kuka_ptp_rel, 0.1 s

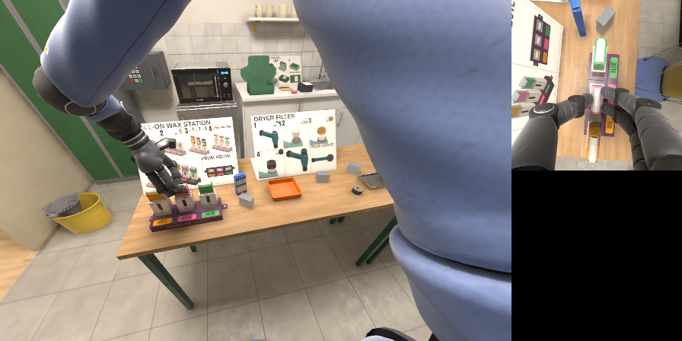R joints 137 -13 -120 102 -61 41 11, 595 188 154, 4 -30 -95, -100 -8 -2, 11, tips 0 -17 175, 15 15 177, -15 18 178. Torso joints 552. Base. Head -8 39. Camera 140 -13 559, 77 -11 -63, -15 -99 0

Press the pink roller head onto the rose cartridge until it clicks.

PTP_REL {A1 -0.42, A2 -0.10, A3 -0.13, A4 0.03, A5 0.08, A6 -0.41, A7 0.17}
GRIP(0.0)
